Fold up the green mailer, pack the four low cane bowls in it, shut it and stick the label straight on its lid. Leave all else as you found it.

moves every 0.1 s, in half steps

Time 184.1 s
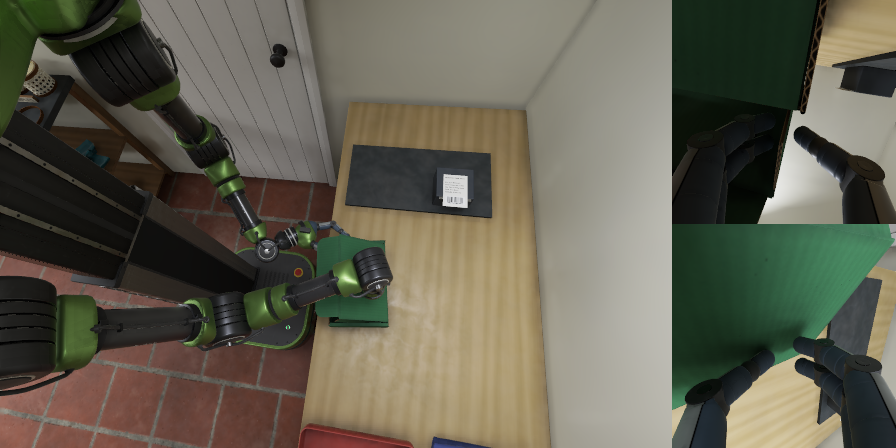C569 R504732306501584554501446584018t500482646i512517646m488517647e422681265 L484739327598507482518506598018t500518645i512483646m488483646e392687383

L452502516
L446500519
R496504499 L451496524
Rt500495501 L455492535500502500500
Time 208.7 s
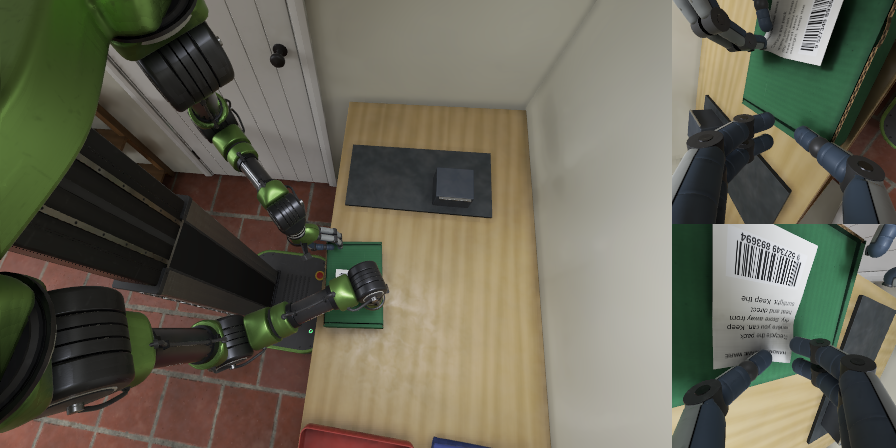C569 R503742300496585552480448583017t500480646i512514647m488515647e422689253 L478737323567574495427566485019t500519645i512483647m488483647e401676396

Rt500475503 L506534515
L503534504504494501500
Rt500476504 L500530500
Rt500477504 L502526498
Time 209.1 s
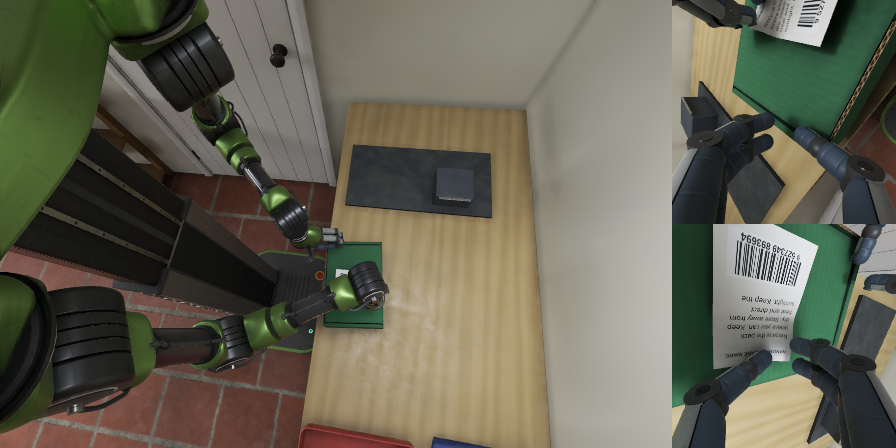C569 R503742300496585552480448583017t500480647i512514647m488515647e422689253 L478743326567575503427566482019t500519645i512483647m488483647e402677395

Rt500478504 L502524498
Rt500479503 L502516498
Rt500480503
Lt500505502
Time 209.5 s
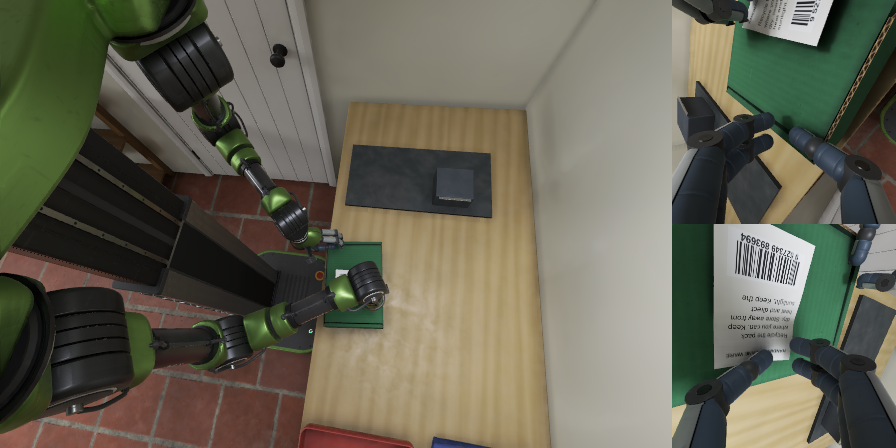C569 R503742299497585552480448583016t500481647i512514647m488515647e422689253 L478744326567575503427566482014t500513643i512483647m488483647e403678395

Rt500481503 Lt500507503
Rt500482503 Lt500508503
Lt500509504
Rt500483503 Lt500510504
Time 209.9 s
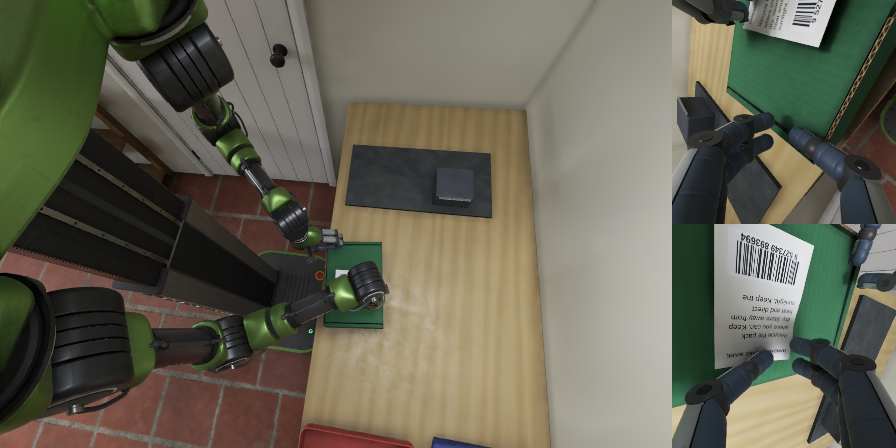C569 R503742299497585552480448583016t500481646i512514647m488515647e422689253 L478744326566575503427566482014t500513644i512483647m488483647e403678395

Lt500511504
Rt500484503 Lt500512504
Rt500485503 Lt500513504
R495508495500502502500 Lt500514504
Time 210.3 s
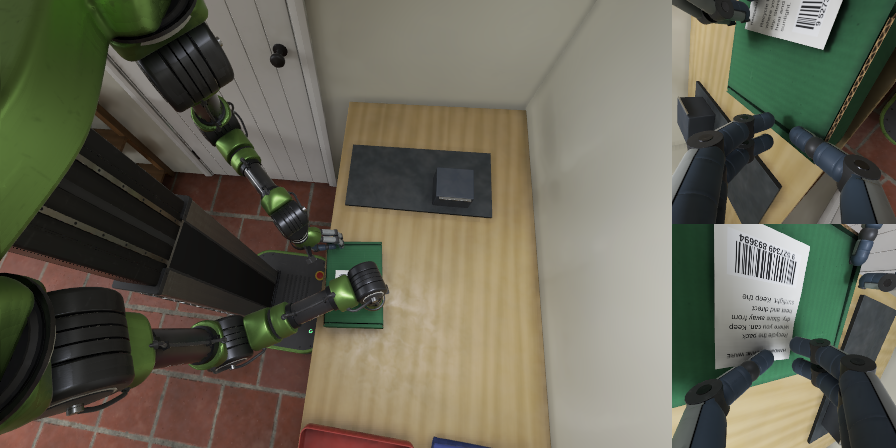C569 R503742299497585552480449583015t500482646i512514647m488515647e422689253 L478744326567575503427566482014t500514644i512483647m488483647e403678395

R491504493t500486504 Lt500515504
R483506493t500486503
R470510492500502502500t500488503 Lt500516505
R456514493 Lt500517505
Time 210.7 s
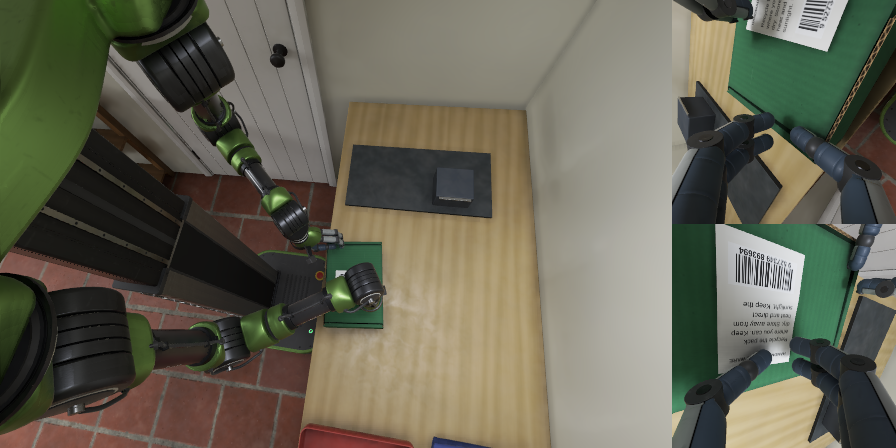C569 R501742299497585552481448583017t500480647i512514647m488515647e420689252 L478744326566575503427566482015t500515644i512483647m488483647e403678395

R445516497t500491502
R437516498t500491502 Lt500518504
R433516500t500492502
R431516501t500492502 Lt500519504
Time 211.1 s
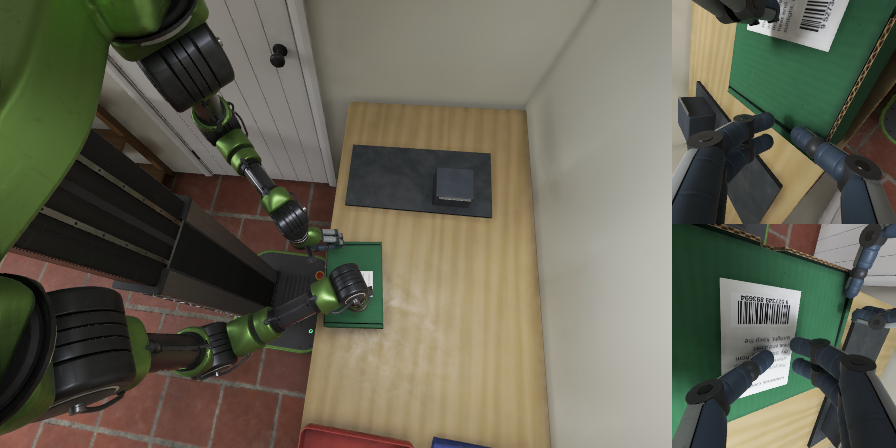C569 R492742299498585552481448584015t500482646i512514647m488515647e413689249 L478744326567575503427566482015t500515645i512483647m488483647e403678395

R431514501t500492502 Lt500520504
R433512500t500492502
R437512500t500492502 Lt500521505
R453510499t500492502
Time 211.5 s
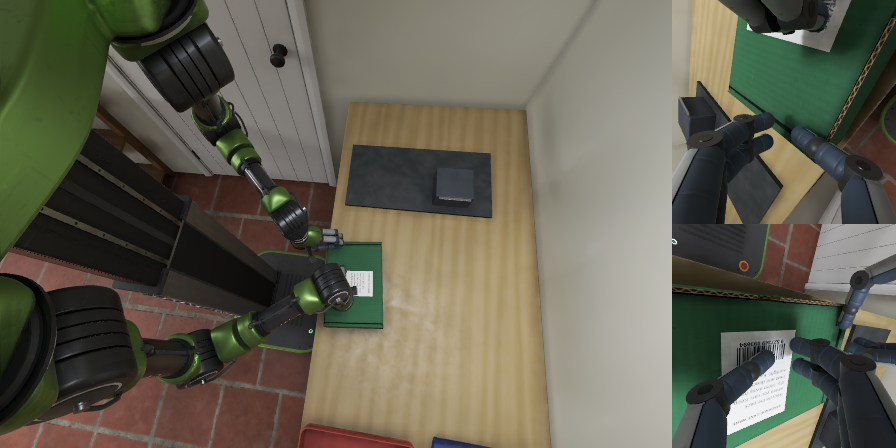C569 R482743299498585552481448584014t500483646i512514647m488515647e405689245 L478744326567575503427566482016t500516645i512483647m488483647e403678395

Rt500493502 Lt500522505
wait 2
Rt500493502 Lt500523504
Rt500494502
R495508507 Lt500524504
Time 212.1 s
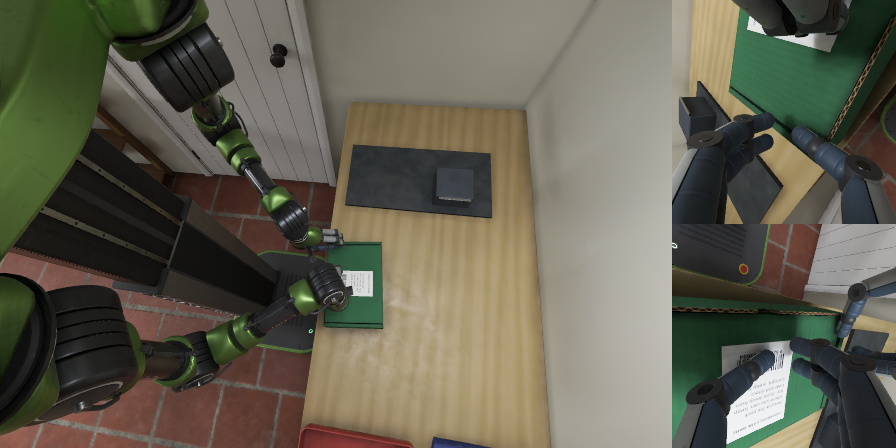C569 R480743299497585552481448583014t500483646i512514647m488515647e403688243 L478744326567574503427566482016t500516645i512483647m488483647e403678395

R495508521
R495508535t500494502
R497508545t500495502 Lt500525505
R510508539
